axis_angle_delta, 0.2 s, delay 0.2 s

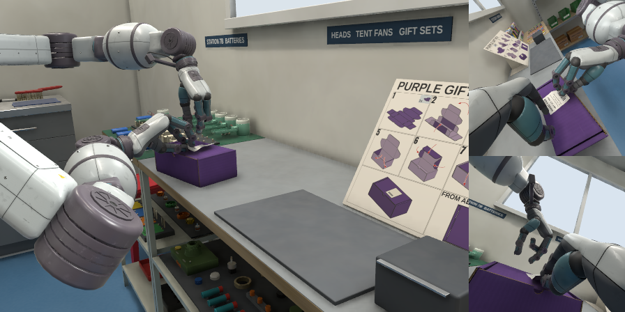R 692 -4 102, 83 16 -53, 55 -9 83, 0, tips 21 46 152, 29 60 154, 5 66 154. L 754 69 131, -3 14 -99, -19 97 14, 15, tips 21 -33 153, 23 -83 155, 9 -54 93. Base. Camera 283 -1086 368, 44 86 -26, 88 -47 -6

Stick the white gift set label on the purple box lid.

right position: 0.1 -0.1 0.1; rotation: 0.57 0.82 -0.07 0.2; thumb: -0.1 0.0 0.0; index: 0.0 0.0 0.1; middle: 0.0 0.0 0.0
left position: 0.0 0.0 0.0; rotation: -0.77 -0.60 -0.23 0.1; gripper: 1.5; thumb: 0.0 0.0 0.0; index: 0.0 0.0 0.0; middle: 0.0 0.0 0.0
base: 0.0 0.0 0.0
